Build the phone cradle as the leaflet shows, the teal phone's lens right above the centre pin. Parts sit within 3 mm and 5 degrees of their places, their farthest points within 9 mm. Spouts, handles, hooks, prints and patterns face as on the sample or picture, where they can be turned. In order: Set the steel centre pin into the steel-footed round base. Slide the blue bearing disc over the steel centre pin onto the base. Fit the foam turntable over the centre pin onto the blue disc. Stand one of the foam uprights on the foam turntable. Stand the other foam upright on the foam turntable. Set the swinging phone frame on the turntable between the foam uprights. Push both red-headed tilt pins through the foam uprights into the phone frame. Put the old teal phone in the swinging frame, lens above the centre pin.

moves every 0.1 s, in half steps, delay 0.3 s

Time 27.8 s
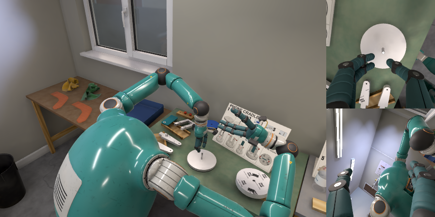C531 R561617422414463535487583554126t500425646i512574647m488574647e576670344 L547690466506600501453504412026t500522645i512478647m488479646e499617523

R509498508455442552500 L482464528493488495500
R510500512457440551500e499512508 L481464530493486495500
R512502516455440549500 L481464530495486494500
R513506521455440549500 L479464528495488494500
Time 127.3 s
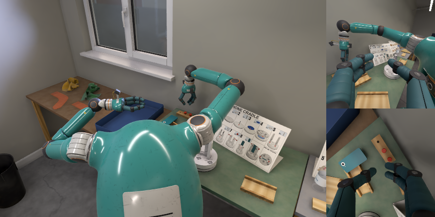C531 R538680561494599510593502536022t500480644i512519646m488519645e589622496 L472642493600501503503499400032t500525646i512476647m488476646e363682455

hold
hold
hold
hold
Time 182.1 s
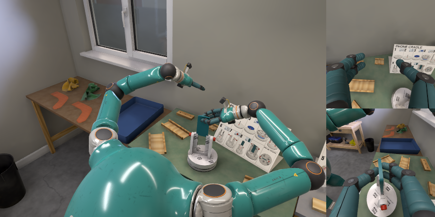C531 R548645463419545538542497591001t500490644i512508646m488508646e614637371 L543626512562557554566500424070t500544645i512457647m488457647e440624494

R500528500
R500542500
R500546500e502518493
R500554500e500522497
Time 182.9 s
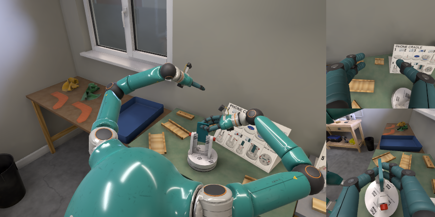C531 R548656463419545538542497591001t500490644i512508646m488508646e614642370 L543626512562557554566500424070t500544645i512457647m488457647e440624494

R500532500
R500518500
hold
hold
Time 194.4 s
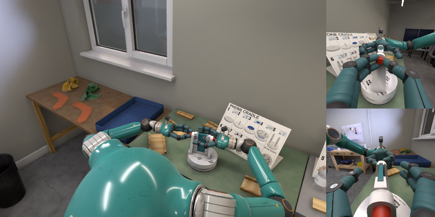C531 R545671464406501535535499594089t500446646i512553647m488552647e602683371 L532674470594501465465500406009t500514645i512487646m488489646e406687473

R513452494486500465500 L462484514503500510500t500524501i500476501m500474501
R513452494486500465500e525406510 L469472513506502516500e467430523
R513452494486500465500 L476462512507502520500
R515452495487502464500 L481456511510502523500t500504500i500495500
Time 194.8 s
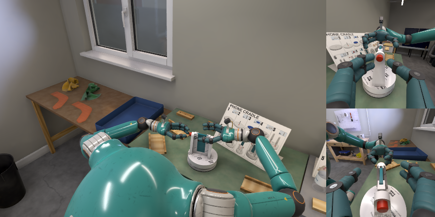C531 R549663463409522535536499593090t500446646i512553647m488553647e608671370 L526673472594503465465500406034t500527645i512475646m488475646e402686472

R512454495486502465500 L481458509510502523500m500498500
R510454497486500465500 L482460510510502521500
R510458497487500466500 L484464509507502518500
R510464497489500472500 L488470508506500516500
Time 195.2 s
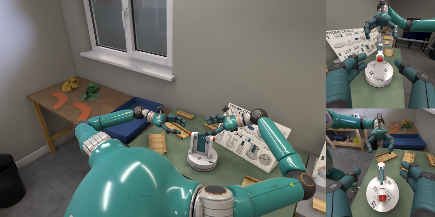C531 R552654461419549532537500593090t500446646i512553647m488553647e612652372 L521665474591520464464500407063t500541645i512460647m488461646e396669477

R507472496493500480500 L491478505505500512500
R503486497497500490500 L494488502502500506500
hold
hold
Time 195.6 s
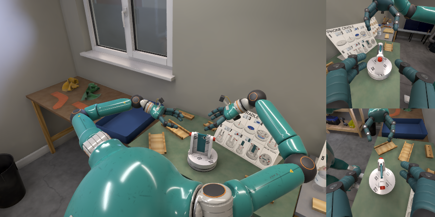C531 R555646460432568527537500593090t500446646i512553647m488553647e611637378 L517658476588533466463500407064t500541645i512460647m488460646e394654480

hold
hold
hold
hold
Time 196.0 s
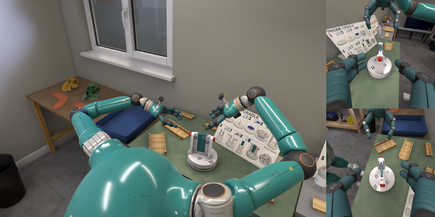C531 R555645460434570527537500593090t500446646i512553647m488553647e611635379 L517657476587535466463500407064t500541645i512460647m488460646e394651480

hold
hold
hold
hold
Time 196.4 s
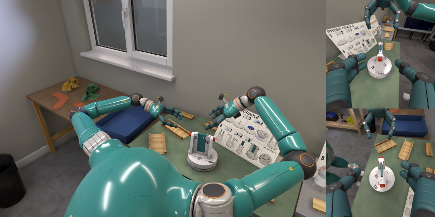C531 R555645460434570527537499593090t500446646i512553647m488553647e611635379 L517657476587535466463500407064t500541645i512460647m488460646e394651480

hold
hold
hold
hold
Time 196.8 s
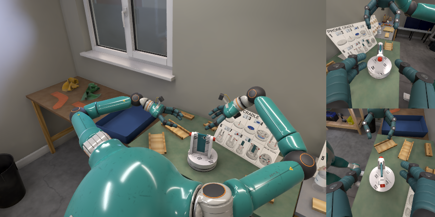C531 R555645460434570527537499593090t500446646i512553647m488553647e611635379 L517657476587535466463500407064t500541645i512460647m488460646e394651480

done
